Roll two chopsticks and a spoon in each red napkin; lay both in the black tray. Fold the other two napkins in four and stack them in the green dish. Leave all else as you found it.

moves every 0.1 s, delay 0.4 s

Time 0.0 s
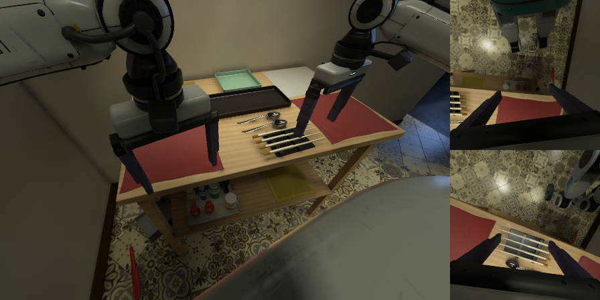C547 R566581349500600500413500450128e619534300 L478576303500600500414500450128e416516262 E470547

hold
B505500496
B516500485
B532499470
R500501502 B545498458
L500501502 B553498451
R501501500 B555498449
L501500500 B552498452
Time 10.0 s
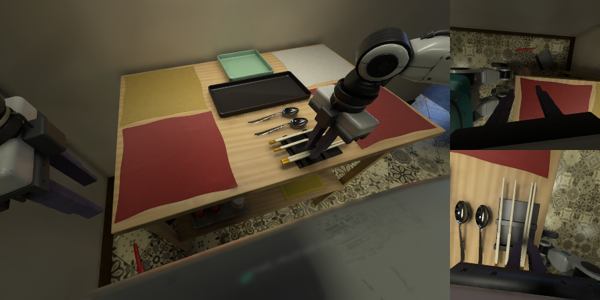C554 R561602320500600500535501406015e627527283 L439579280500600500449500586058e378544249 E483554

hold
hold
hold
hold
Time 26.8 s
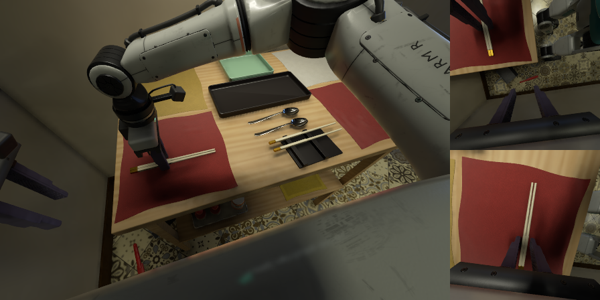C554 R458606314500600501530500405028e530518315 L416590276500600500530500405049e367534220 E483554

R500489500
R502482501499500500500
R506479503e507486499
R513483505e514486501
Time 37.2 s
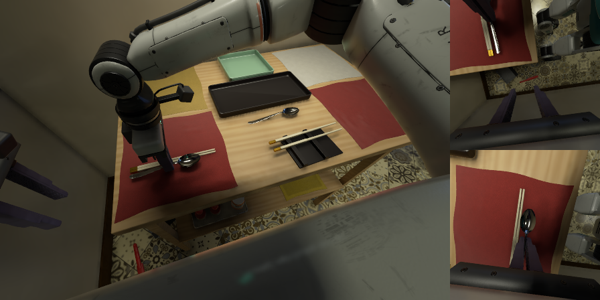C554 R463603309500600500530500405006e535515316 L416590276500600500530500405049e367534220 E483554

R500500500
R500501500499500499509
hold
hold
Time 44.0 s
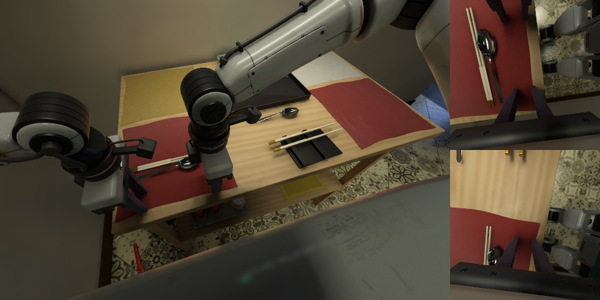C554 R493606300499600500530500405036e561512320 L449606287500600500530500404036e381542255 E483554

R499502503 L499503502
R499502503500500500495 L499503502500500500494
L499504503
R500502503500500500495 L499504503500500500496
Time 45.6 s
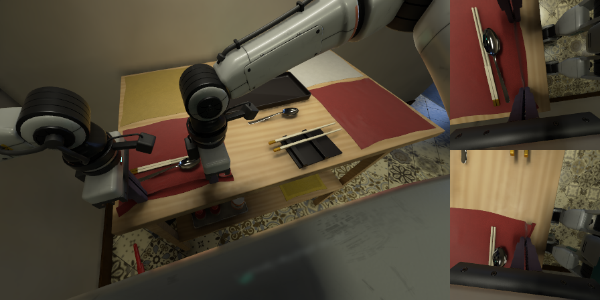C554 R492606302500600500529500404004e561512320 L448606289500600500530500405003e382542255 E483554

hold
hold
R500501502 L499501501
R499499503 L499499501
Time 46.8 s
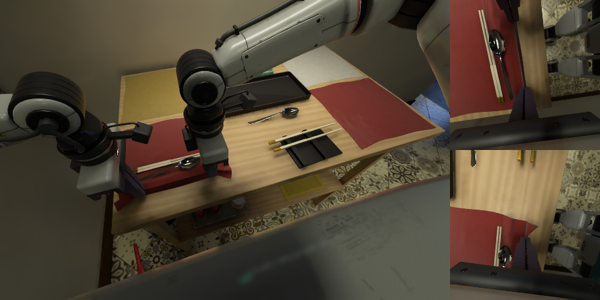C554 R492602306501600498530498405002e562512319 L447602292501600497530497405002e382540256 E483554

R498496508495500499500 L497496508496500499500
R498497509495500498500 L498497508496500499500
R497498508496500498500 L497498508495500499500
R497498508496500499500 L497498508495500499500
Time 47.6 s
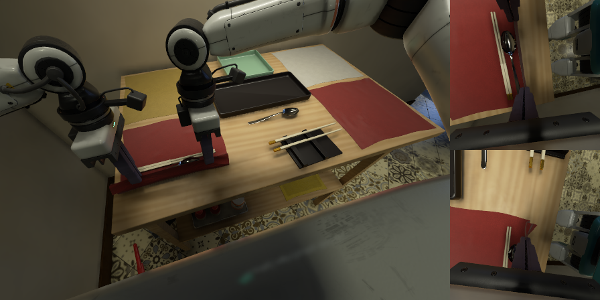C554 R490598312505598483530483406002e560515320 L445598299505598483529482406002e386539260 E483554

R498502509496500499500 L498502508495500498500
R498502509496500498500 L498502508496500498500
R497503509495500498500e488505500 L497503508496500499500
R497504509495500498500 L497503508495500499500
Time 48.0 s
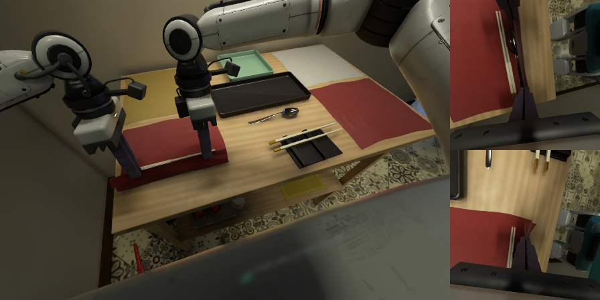C554 R488598316507597476529475408002e557518321 L444598302507597476529475408002e389539263 E483554

R497504509496500499500 L497504509495500499500
R498505509496500499500 L497505509496500499500e509495509
R498506508496500499500 L497506508496500499500e508495507
R498505508496500498500 L497505508497500499500e508497507
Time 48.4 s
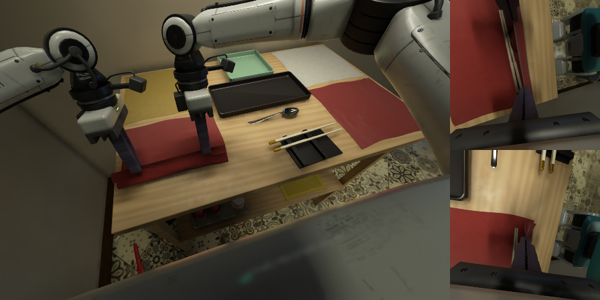C554 R487599320510595469529467410002e552521321 L443599306510595469528467410002e392540266 E483554

R498504506 L498504506497500499500e508499507
R499503504499500499500 L499503504
R500501502499500500500
hold
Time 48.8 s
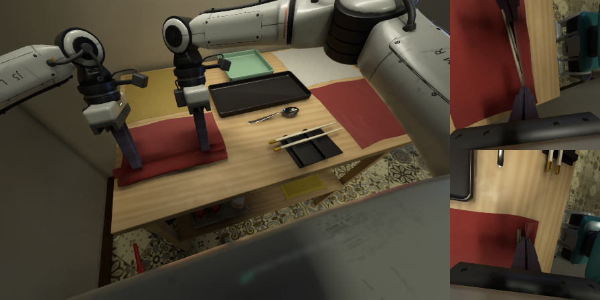C554 R486601323512592463528461412002e547525321 L442601309512592463528461412002e396539270 E483554

hold
R500500500
L499500500499500500500
R500500501 L499500501
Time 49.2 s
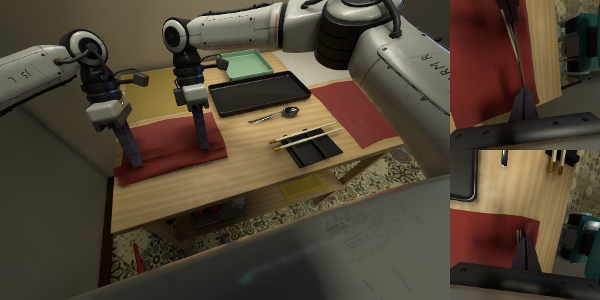C554 R486601324512591461528459413002e545526321 L442601310512592462527460413002e397538271 E483554

R499500502499500499500 L499500502498500500500
R499500504498500499500 L499499504497500500500
R499500506497500499500 L499499505497500499500e508496506
R498499507496500499500 L498499506497500499500e509492507
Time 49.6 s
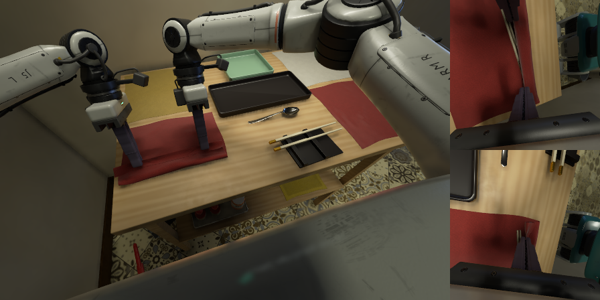C554 R486601324512591461528459413002e545526321 L442601311512591461527459413002e397539271 E483554

R498499507497500499500 L498499507497500499500e511495508
R498500506497500498500 L498500508496500499500e514497509
R498501506497500498500 L498501507496500499500e514497509
R498502507496500499500 L498501507497500499500e513498508
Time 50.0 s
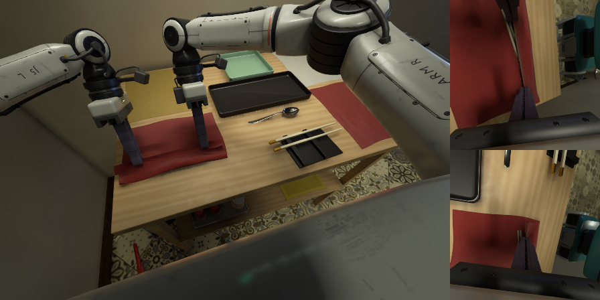C554 R485601327513589457527455415002e541528320 L441602313513589457527455415002e401537274 E483554

R498502507496500499500 L498501507497500499500e514501508
R498502506497500499500 L498501507497500499500e516500509
R498502505498499499500 L498503505497500499500
R499502504498499499500 L498502504497500500500
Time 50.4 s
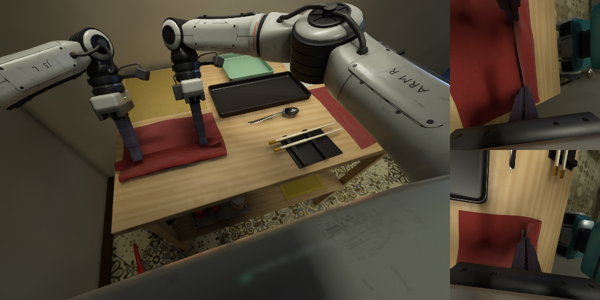C554 R484601330515587452526450417002e535531319 L440601316515586452526449418002e406536277 E483554

R499501502 L499501502498500500500
R500501501
L500500500
hold
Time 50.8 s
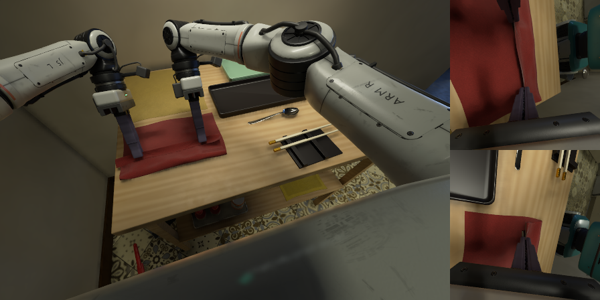C554 R483602332516584449526446420002e528535316 L439603318517584448526446420002e411537280 E483554

hold
R500499501499501500516 L500499501500500500516
R500498502 L500498501
hold
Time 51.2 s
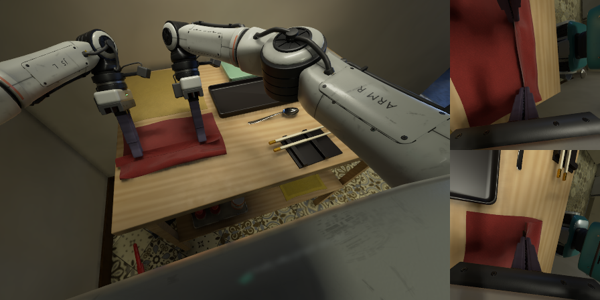C554 R483603332517584448525446420002e526536315 L439603318516583447525445421002e414538281 E483554

R500499500
hold
hold
hold
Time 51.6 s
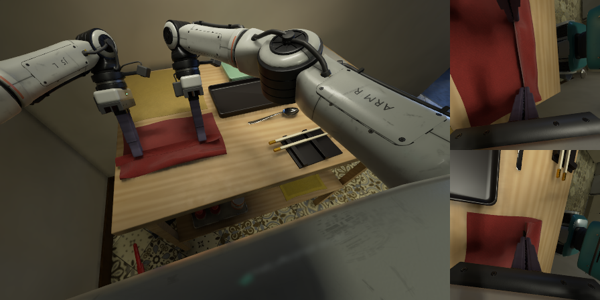C554 R483602333516584447525445420007e524537314 L439602319517583447526445421002e414538281 E483554

hold
R500499500501499500500 L500498501501500500500
R499498501503499501503 L499496501504500501506
R499495502504500501500 L499492502507500502500
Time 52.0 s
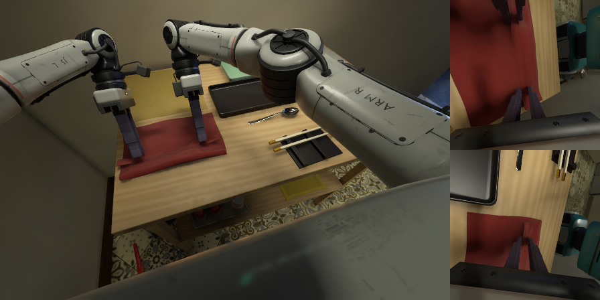C554 R483602332516584448525445420018e525537315 L439602319516583447525445421018e414538281 E483554

R500493501505501502506 L499489503510500503511
R499492502506500502500 L498488503511500503500
R500492502507500502503 L496489501511500503516
R499492502507500502500 L495491499511499499500
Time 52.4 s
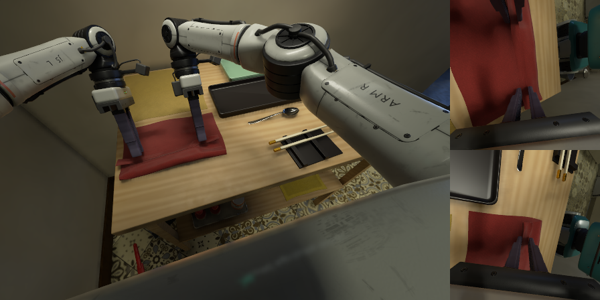C554 R483602333516585450526448419018e526535315 L439601319515586451526448418018e412536280 E483554

R500492502506500502500 L495492498510499496505
R500493502506500502500 L493495497509498493500
R502494502506500503508e517484502 L492497496508498492506
R504495502504501504500e521487502 L491498495508498491500
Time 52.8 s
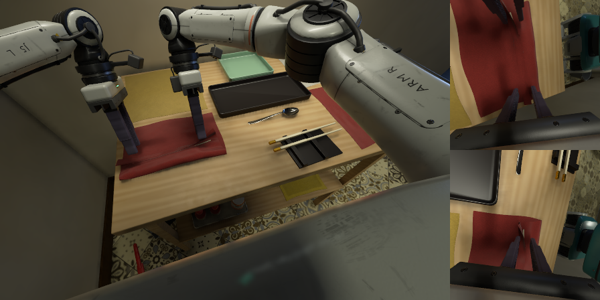C554 R483598333514590459527456414027e534529318 L438596320512593465528464411034e403531275 E483554

R506495502502501506506 L491498494509498492505
R507497502501501506500 L490498495509498492500
R508498502501501507506 L490499495508499492505
R509498502500501507500 L491498494508499491500
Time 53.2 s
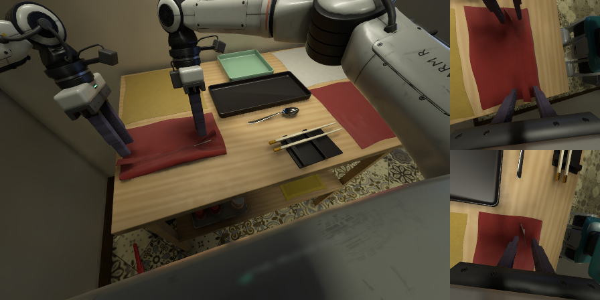C554 R484595334509594467529466410035e543522320 L434594318524595481527475407045e388530262 E483554

R510498502500501507506 L491498494508498491506
R510499502500501507500 L490498495509498492500
R510499503501501507507 L490498495509498492505
R510499503501501507500 L491497494508498491500
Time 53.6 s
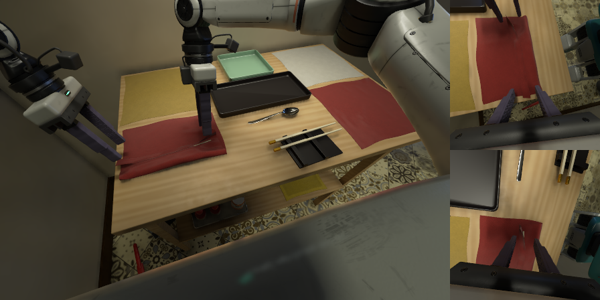C554 R487594335499595469530471409047e554521321 L430593315535593494526484405055e378533250 E483554

R510498502500501506506 L491498494508498491505
R510498502500501506500 L492499495508498491500
R509498502501501507506 L493500496507499491500
R509499502501501507500 L494500497506499490500
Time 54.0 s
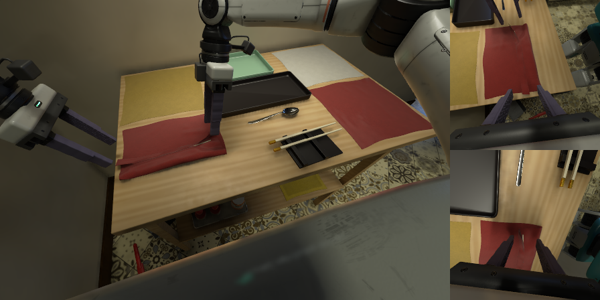C554 R491593336488595470532475409060e566522322 L426592313547588508528493404066e372536236 E483554

R510499502500501507506 L496501497504500489505
R510498502500501507500 L497503496503500488500
R510497503501501507506 L498503497504500488500
R510498502501502506500e521501493 L497503497504500489500
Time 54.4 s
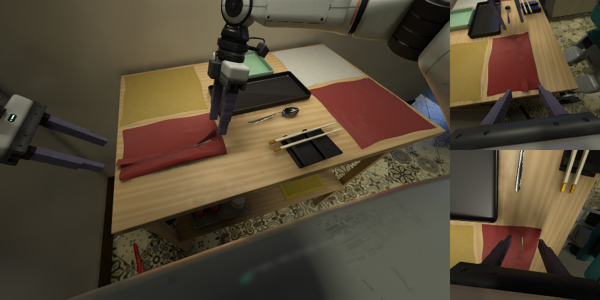C554 R496592337478593471533479408072e576523320 L423592311558579518530500405071e368539225 E483554

R510498502500501506506e521501492 L497503497503500489504
R510498503500501507500 L498503497503500488500
R509498503501501507506 L498503497504500488503
R510498502501501507500 L497503497504500488500
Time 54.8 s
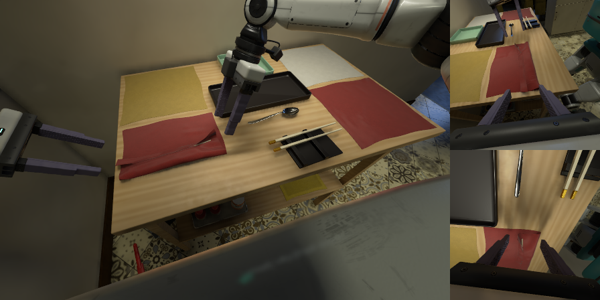C554 R500591338468591473533484407084e586525318 L422593310571567522530500405076e368543220 E483554

R510498502501501507506 L497502497503500488500
R510498502500501507500 L497502497503500489500
R510498503500501507506 L497503497504500489505
R510498503500501506500 L497503496504500488500
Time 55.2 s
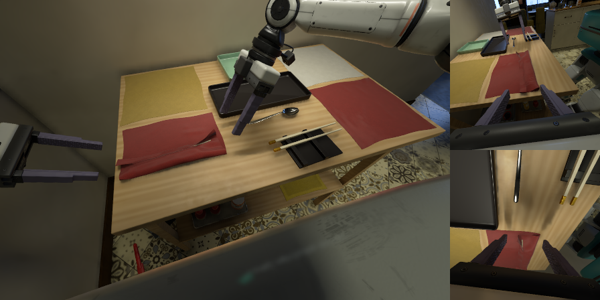C554 R504591339460588474533488406096e592526315 L421594309581554525530500404083e368545218 E483554

R510497502501501506506 L497503497504500488500
R510497502501501507500 L498504497503500488500
R510498502501501507506 L498506498503500489500e503510508
R510498503500501507500 L499507499504500489500e504512509
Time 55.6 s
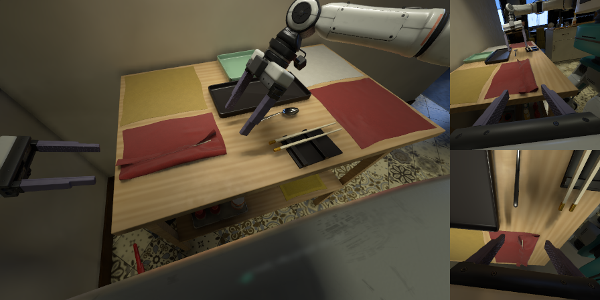C554 R508590340450583475533492406108e600529311 L419595307589537528530500405088e368549217 E483554

R510498503500501507506 L499508499504500489503
R510498502501501506500 L500510499503500489500
R509498502501501506500 L501510500503500489500
R506498501500501505500 L501508500502500492500
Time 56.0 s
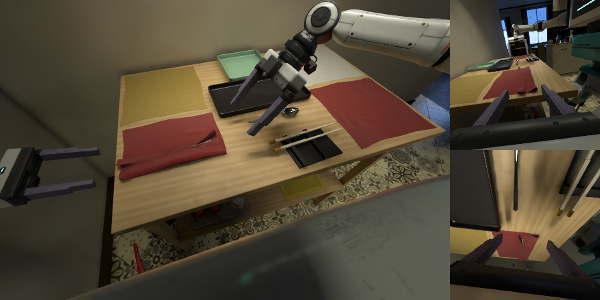C554 R513589341441577477532497405120e608532306 L418597306594517529530500405088e370556219 E483554

R504499501500501503500 L500505500501500495503
hold
R500500500
hold
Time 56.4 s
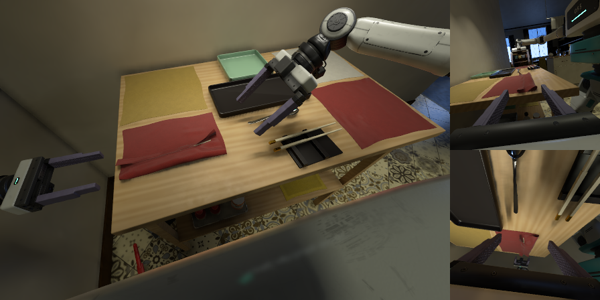C554 R517588342434572479530500405126e613534302 L418601306595502530530500405091e374563223 E483554

L500501500
hold
hold
hold
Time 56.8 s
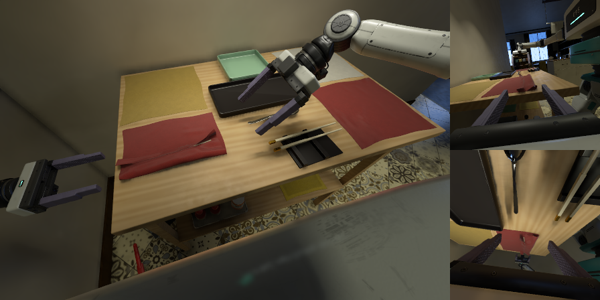C554 R517588342433571479530501405126e613535301 L418602306595500530530500405091e374564224 E483554

L503500501
L507499501500500500504
L512499502
L516499503500500500507
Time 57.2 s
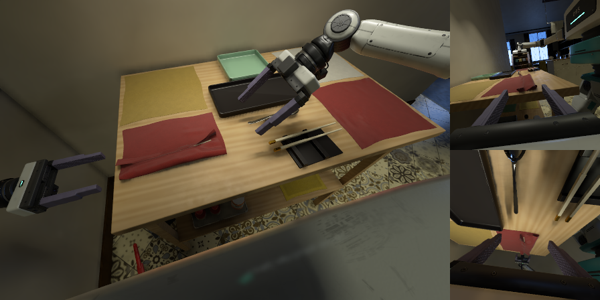C554 R517588342433571479530500405126e613535301 L418602306595500530530500405091e374564224 E483554

L519500504
L520500504
L520500505
L519500506
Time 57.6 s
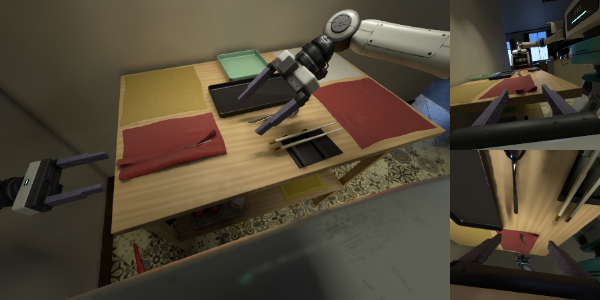C554 R517588342433571479530500405126e613535301 L423602307595500530530500405091e374564224 E483554

L519500506
L519500506
L519500506
L520500506
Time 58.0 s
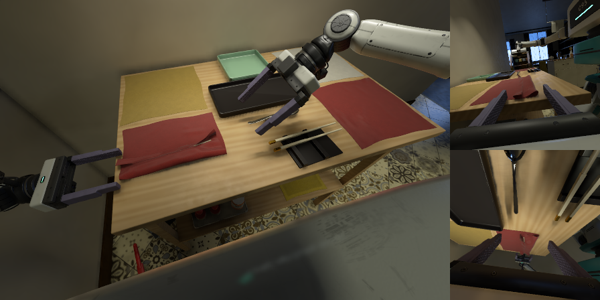C554 R517588342433571479530500405126e613535301 L430602309595500530530500405098e374565223 E483554

L520500506
L519500506e502500507
L518500506
L516501506
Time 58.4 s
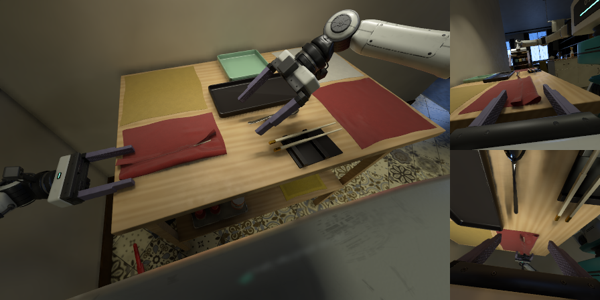C554 R517588342433571479530500405126e613535301 L439602311595500530530500405098e375567225 E483554

L512502503
L506502502
L502502501
hold
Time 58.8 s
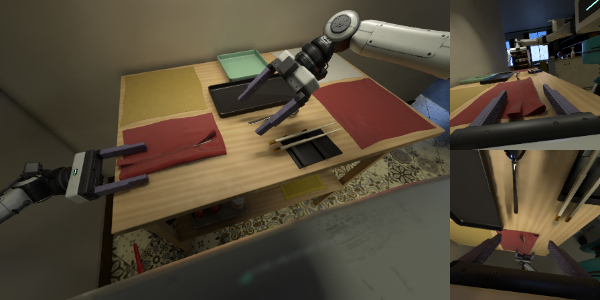C554 R517588342433571479530500405126e613535301 L448602314596500530530500404098e377568228 E483554

hold
hold
L504500501
L508500502500500500496
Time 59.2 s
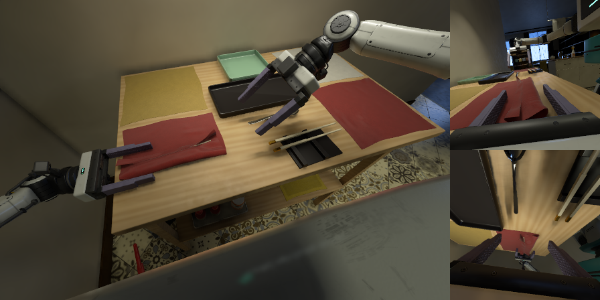C554 R517588342433571479530500405126e613535301 L450603315595500530530500405098e377569228 E483554

L507500501
L503500499
hold
L500500498
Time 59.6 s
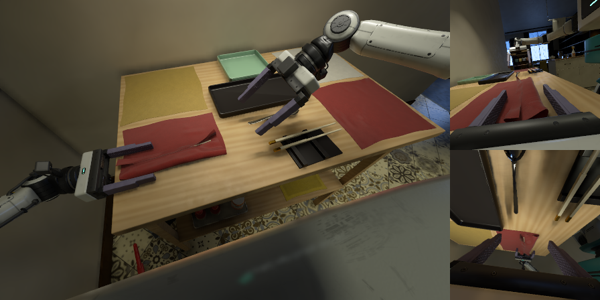C554 R517588342433571479530500405126e613535301 L451603315595500530530500405098e378569229 E483554

L500500498500500500496
L501500498
L501500498500500500496
L501500498
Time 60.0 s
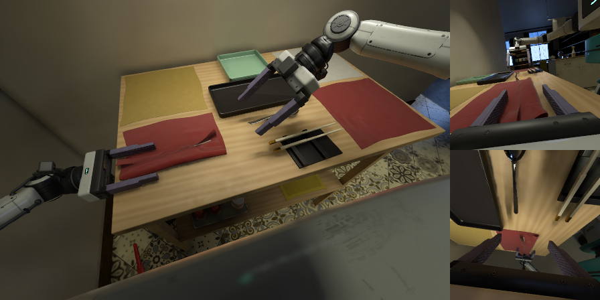C554 R517588342433571479530500405126e613535301 L452603315595500530530500405094e377569228 E483554

L500500498500500500496
L500500498
L501500498500500500496
L501500498
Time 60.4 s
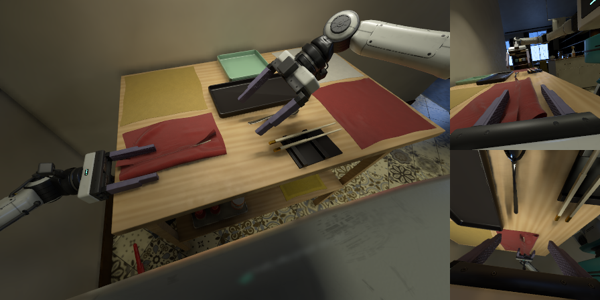C554 R517588342433571479530500405126e613535301 L452603314595500530530500405086e377569228 E483554

L500500498500500500496
L500500498
L500500499500500500496
hold
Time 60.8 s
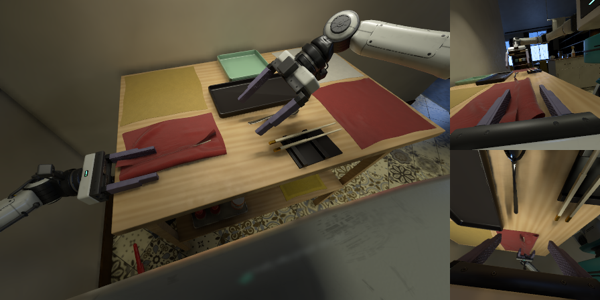C554 R517588342433571479530500405126e613535301 L453603313595500530530500405078e377569227 E483554

L500500500500500500496
hold
L500500500500500500496
hold
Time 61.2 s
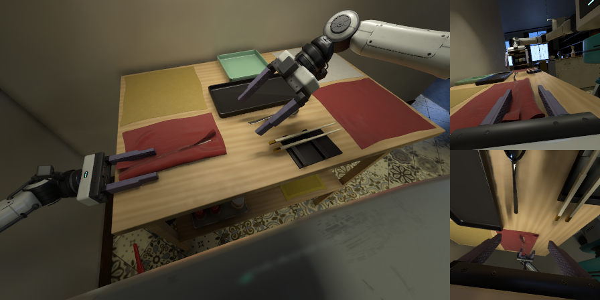C554 R517588342433571479530500405126e613535301 L453603313595500530530500405070e377569226 E483554

L500501500500500500496
hold
L500500500500500500496
hold
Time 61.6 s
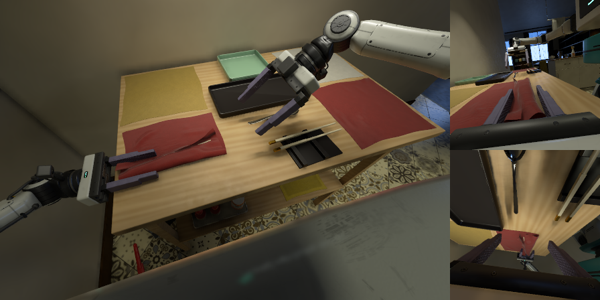C554 R517588342433571479530500405126e613535301 L453603313595500530530500405062e377569226 E483554

L500500500500500500496
hold
L500500500500500500496
hold
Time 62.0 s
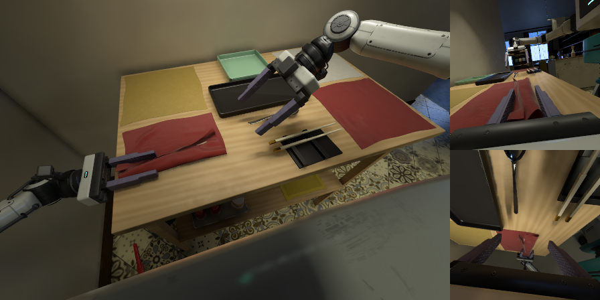C554 R517588342433571479530500405126e613535301 L453603313595500530530500405054e377569226 E483554

L500500500500500500496
hold
L500500500500500500496
hold
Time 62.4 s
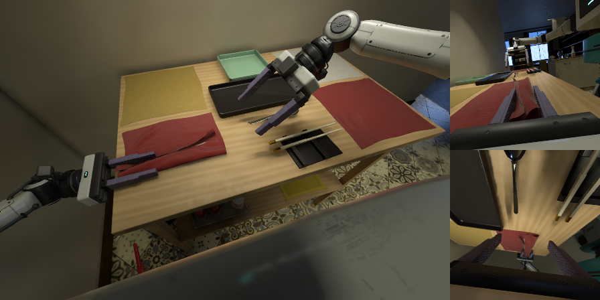C554 R517588342433571479530500405126e613535301 L453603313595500530530500405046e377569226 E483554

L500500500500500500496
hold
L500500500500500500496
hold
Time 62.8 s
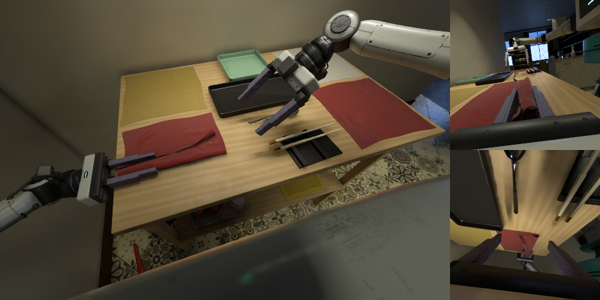C554 R517588342433571479530500405126e613535301 L453603313595500530530500405039e377569226 E483554

L500501500500500500496
hold
L500501500500500500496
hold
